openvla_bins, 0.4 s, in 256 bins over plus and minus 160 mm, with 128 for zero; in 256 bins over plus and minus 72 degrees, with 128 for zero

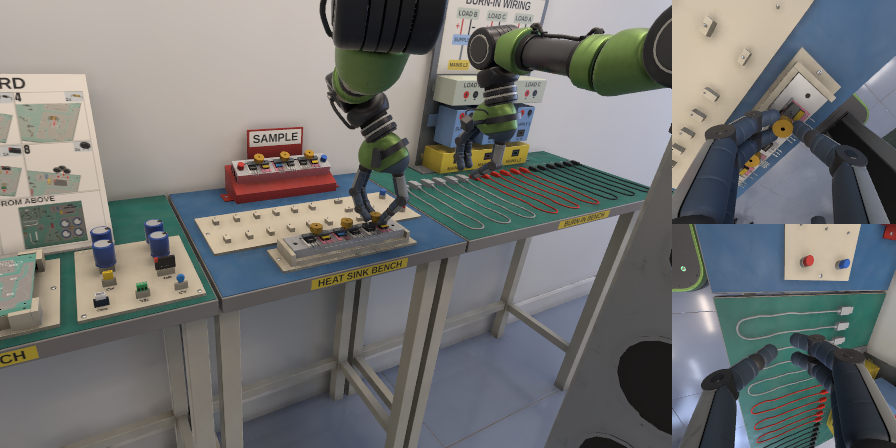R 282 -119 919, -20 70 69, -51 -67 53, 13, tips 0 -16 146, 12 15 147, -12 14 146. L 75 -20 825, -8 89 44, 90 26 -36, 12, tips 0 16 145, 12 -13 146, -12 -13 146. Base. Camera 392, 7 -90 -43

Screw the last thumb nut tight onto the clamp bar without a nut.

128 128 128 128 128 128 28 128 128 128 128 128 128 128 128 128 127 128 128 122 203 164 0 128 128 128 128 128 128 128 128 128 128 128 128
